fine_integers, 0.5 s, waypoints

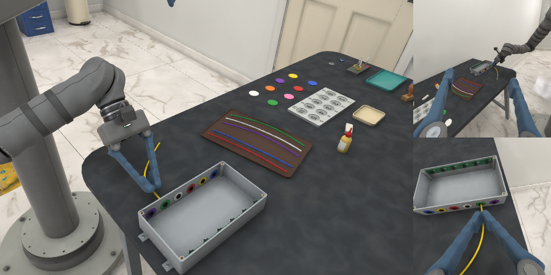R 512 -299 800, 51 -45 -73, -66 -76 0, 0. L 505 268 1058, 16 -98 -14, -94 -10 -34, 124. Camera 652 -747 1308, -5 78 -62, 99 11 6
51162,-29920,79995,25386,-9461,9911,0,50524,26761,105827,12575,-15193,14740,12400

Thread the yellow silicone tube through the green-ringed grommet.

52801,-31423,79800,25384,-9468,9912,9,50525,26756,105834,12574,-15191,14741,12400
